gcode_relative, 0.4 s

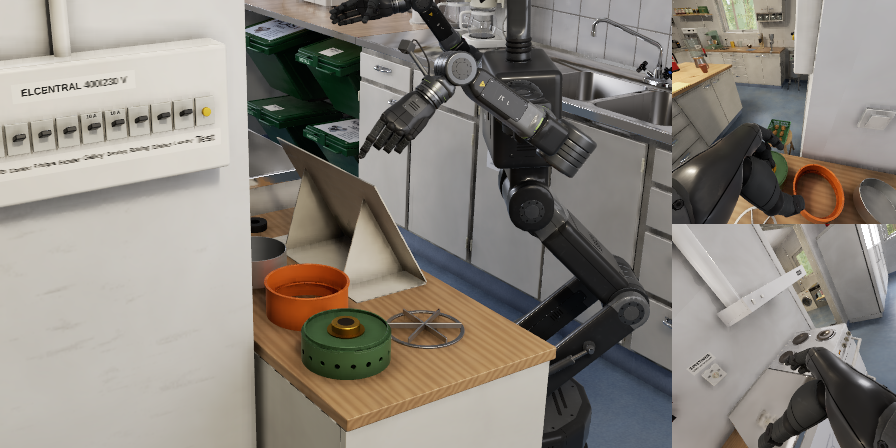R 448 -346 1264, 60 73 -33, 78 -62 5, 96, tips 15 -12 123, 21 106 124, 4 106 125, -13 107 122, -28 104 102. L 386 639 1183, 51 -25 -82, -45 -89 -1, 49, tips 15 -3 124, 15 -90 126, 6 -44 74, -10 -40 66, -21 -39 59. Base. Camera 416 2568 1782, 2 -93 -37, -100 -3 1

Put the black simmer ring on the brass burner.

T1 G91 G1 X0.4 Y-0.4 Z-0.2
T2 G91 G1 X45.4 Y-81.5 Z-10.5 A0.3 B0.8 C0.9 S48.5
